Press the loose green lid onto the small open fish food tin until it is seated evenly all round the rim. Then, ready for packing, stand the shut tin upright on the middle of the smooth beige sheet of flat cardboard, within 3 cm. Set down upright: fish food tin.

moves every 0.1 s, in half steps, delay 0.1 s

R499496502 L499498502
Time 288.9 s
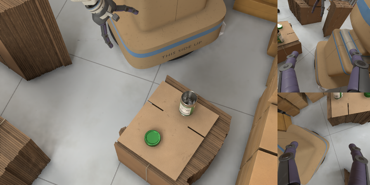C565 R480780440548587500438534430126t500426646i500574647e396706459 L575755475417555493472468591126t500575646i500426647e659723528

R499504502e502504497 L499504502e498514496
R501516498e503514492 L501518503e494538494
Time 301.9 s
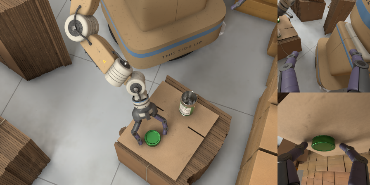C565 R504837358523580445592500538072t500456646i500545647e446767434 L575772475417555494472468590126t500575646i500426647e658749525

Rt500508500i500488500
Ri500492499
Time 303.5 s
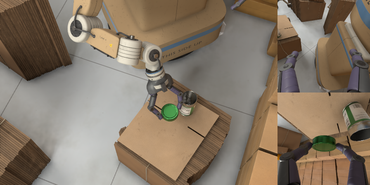C565 R523803374530580448587500549058t500463645i500538646e453762429 L575772475417555494472468590126t500575646i500426647e657749525

R573476563502492501500e555470472
R565496558502494501500e547474481
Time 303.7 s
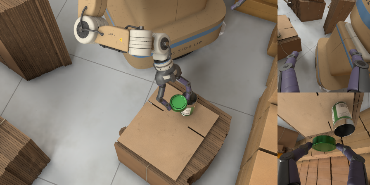C565 R530801381531580448586500552058t500463645i500538646e458759426 L575772475417555494472468591126t500575646i500426647e657749525

R546512543502494501500e527484489
R524518526e507492493
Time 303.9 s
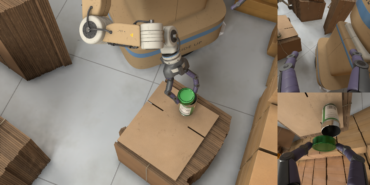C565 R536802385532580449585500553058t500463645i500538646e462757424 L575772475417555494472468591126t500575646i500426647e657749525

R509512511e498496496
Re498500499
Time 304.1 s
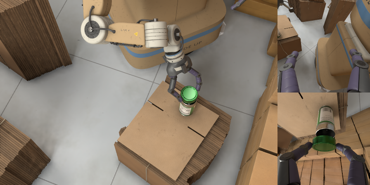C565 R537804387532580450584500554058t500463645i500538646e462757424 L575772475417555494472468590126t500575646i500426647e657749525

hold
hold
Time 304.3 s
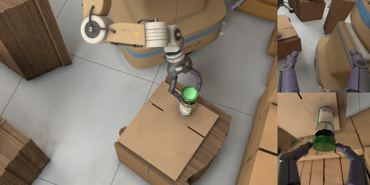C565 R537804387532580450584500554058t500463645i500538646e462757424 L575772475417555493472468590126t500575646i500426647e657749525

hold
R499500502
R502506501
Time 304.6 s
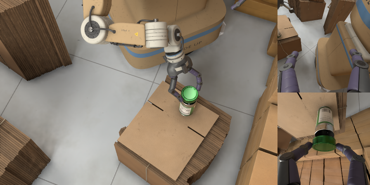C565 R537804387532580450584500554058t500463645i500538646e462757424 L575772475417555493472468590126t500575646i500426647e658749525

R502508501
R502508501
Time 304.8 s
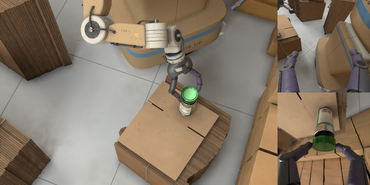C565 R538806387532580450584500554058t500463645i500538646e462757424 L575772475417555494472468590126t500575646i500426647e658749525

R500508500
R500508500
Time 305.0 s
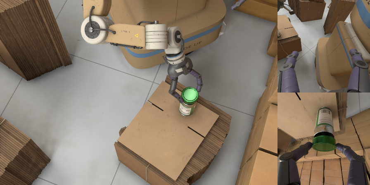C565 R538807387532580450584500554058t500463645i500538646e461758425 L575772475417555493472468591126t500575646i500426647e658749525

R499506502
R499506502
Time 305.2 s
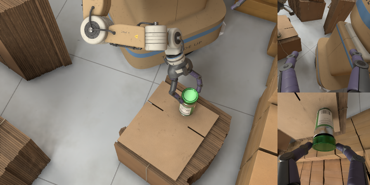C565 R538808386532580450584500554058t500463645i500538646e461758425 L575772475417555493472468591126t500575646i500426647e658749525

R499508502
R499508502
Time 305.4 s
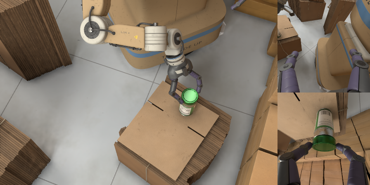C565 R538809386532580450584500554058t500463645i500538646e461759425 L575772475417555493472468591126t500575646i500426647e658749525

R499508502
R499510502
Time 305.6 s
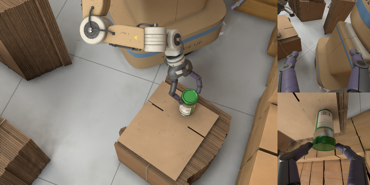C565 R538810386532580450584500554058t500463645i500538646e460759426 L575772475417555493472468591126t500575646i500426647e658749525

R499510502
R499506502
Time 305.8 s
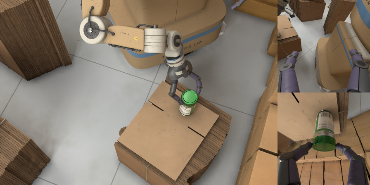C565 R538812386532580450584500554058t500463645i500538646e460760426 L575772475417555494472468590126t500575646i500426647e657749525

hold
hold
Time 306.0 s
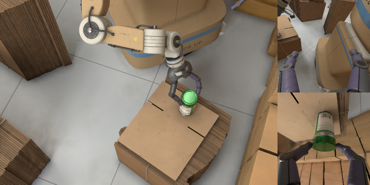C565 R538812386532580450584500554058t500463645i500538646e459760426 L575772475417555494472468590126t500575646i500426647e657749525

hold
R499502502
R498508503
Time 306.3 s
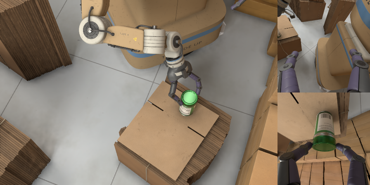C565 R538812386532580450584500554058t500463645i500538646e459760426 L575772475417555494472468591126t500575646i500426647e658749525

R498510503
R497514505
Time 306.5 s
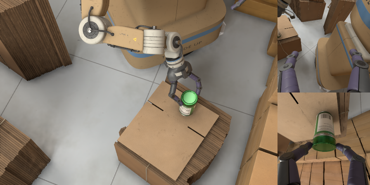C565 R538813387532580449584500554058t500463645i500538646e459760426 L575772475417555493472468591126t500575646i500426647e657749525

R497518505
R496522507
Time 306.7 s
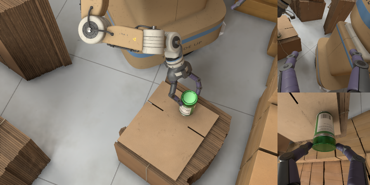C565 R538813387533580449584500554058t500463645i500538646e458760427 L575772475417555493472468591126t500575646i500426647e657749525

R496524507502498501500
R496524507
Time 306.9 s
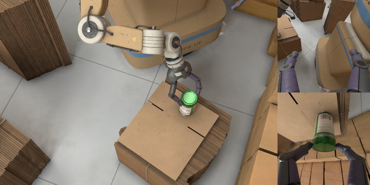C565 R538814387533579449585500553058t500463645i500538646e458761427 L575772475417555493472468591126t500575646i500426647e657749525

hold
hold
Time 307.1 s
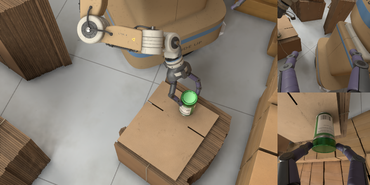C565 R538814387533579449584499554058t500463645i500538646e457761427 L575772475417555494472468591126t500575646i500426647e657749525

R498502503
R497488501
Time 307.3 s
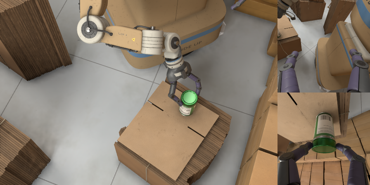C565 R538814387533579449584499554058t500464645i500538646e458761427 L575772475417555494472468590126t500575646i500426647e657749525

R493478493502500501500
R483470482498502499500
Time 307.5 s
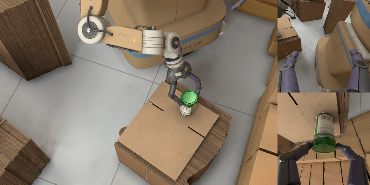C565 R537814387533580450584500554058t500463645i500538646e458760426 L575772475417555494472468590126t500575646i500426647e657749525

R470470470498504499500
R458478458500506500500
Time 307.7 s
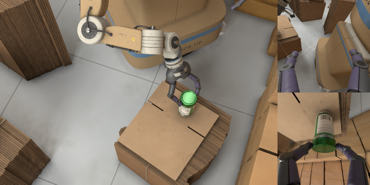C565 R535811384533580449585500553058t500463645i500538646e456759426 L575772475417555494472468591126t500575646i500426647e658749525

R450486449500506500500
R445496446498506499500
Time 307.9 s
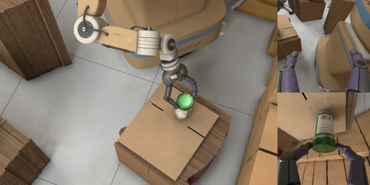C565 R531809379531580448586499551058t500463645i500538646e453757425 L575772475417555493472468591126t500575646i500426647e658749525

R451504451498506499500
R458510458498506499500
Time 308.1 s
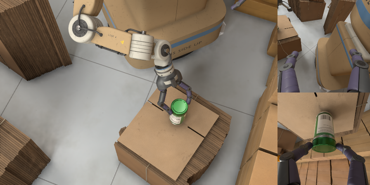C565 R525809373530579447587499549058t500463645i500538646e449756425 L575772475417555493472468591126t500575646i500426647e658749525

R470512473498506499500
R480514484
